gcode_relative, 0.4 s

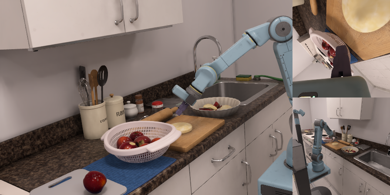R 479 286 1037, 52 42 -74, -58 -47 -67, 0. Base. Camera -316 1396 1448, 64 -73 -24, -77 -63 -11

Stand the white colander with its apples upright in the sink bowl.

G91 G1 X-2.8 Y7.9 Z4.7 A-1.3 B0.4 C10.0 S41.8
